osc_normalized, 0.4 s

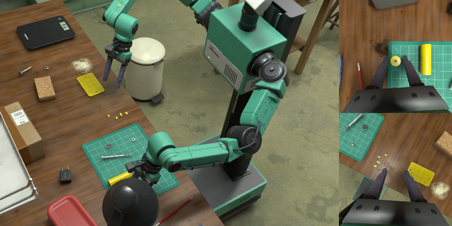R 506 -173 102, 36 15 -92, 38 -92 0, 49. L 643 258 20, 42 5 -91, 10 -99 0, 42. Camera 991 853 1236, -40 -53 -75, -85 52 9

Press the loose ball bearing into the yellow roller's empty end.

[0.000, 0.000, 0.000, 0.000, 0.000, 0.000, -0.22, 0.001, 0.000, -0.013, 0.000, 0.000, 0.000, -0.05]
